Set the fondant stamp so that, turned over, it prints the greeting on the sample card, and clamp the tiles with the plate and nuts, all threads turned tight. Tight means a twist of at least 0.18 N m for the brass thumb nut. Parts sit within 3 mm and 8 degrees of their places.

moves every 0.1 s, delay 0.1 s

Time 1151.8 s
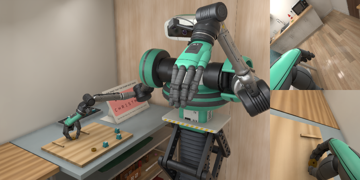C517 R407673610500600500405500468018t515529624i523561625m506563625r490540565l479539559e503629660 L528557429499600500560501580096t515512623i521394624m504394625r487393622l472396602e591575468

Rm500495498r500500497l501501497
Ri499495499r500500497
Rt500510497m500494498r500500497l500500498
Rt500511497r500500497l500500498
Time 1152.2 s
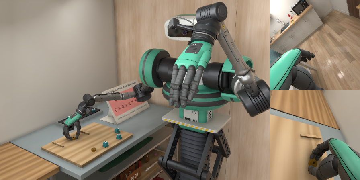C517 R407673610500600500405500468017t515530624i524560625m506564625r491540561l479540555e503629660 L528557429499600500560501580096t515512623i521394624m504394625r487393622l472396602e591575468

Rl500500498
R500495500r499501498l500501498
R500486500t500512497i499495498
R497476506500501500500r500501499l500501499
